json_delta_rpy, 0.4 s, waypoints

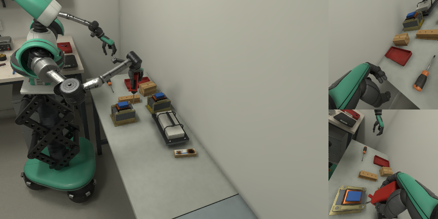R 493 -246 266, -2 -1 -100, 28 96 -2, 36, tips 15 21 124, 20 72 125, 3 71 125, -13 71 122, -27 68 109. L 411 319 192, 0 0 -100, -96 30 0, 30, tips 15 -24 124, 24 -69 125, 6 -69 125, -10 -41 66, -21 -39 60. Base. Camera 282 -1471 1005, 26 76 -59, 96 -26 8

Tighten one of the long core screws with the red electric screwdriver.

{"right": {"position": {"x": -5.4, "y": -10.5, "z": 2.2}, "rotation": {"roll": 0.0, "pitch": 0.4, "yaw": 2.0}, "grip": 0.22, "thumb": {"thumb_x": 0.5, "thumb_y": 36.0, "thumb_z": -12.5}, "index": {"index_x": -0.6, "index_y": -21.0, "index_z": -6.0}, "middle": {"middle_x": 0.5, "middle_y": -10.8, "middle_z": -3.4}, "ring": {"ring_x": 1.0, "ring_y": -7.0, "ring_z": -2.0}, "little": {"little_x": 0.1, "little_y": 0.0, "little_z": 0.0}}, "left": {"position": {"x": 0.1, "y": 0.5, "z": -0.2}, "thumb": {"thumb_x": 0.2, "thumb_y": -0.4, "thumb_z": 0.0}, "index": {"index_x": 0.0, "index_y": 0.6, "index_z": 0.0}, "middle": {"middle_x": 0.0, "middle_y": -0.1, "middle_z": 0.0}, "ring": {"ring_x": -0.1, "ring_y": -0.1, "ring_z": 0.0}, "little": {"little_x": 0.4, "little_y": 0.1, "little_z": 0.1}}, "base": {"forward": 0.0, "left": -0.2, "turn_left": 0.0}}
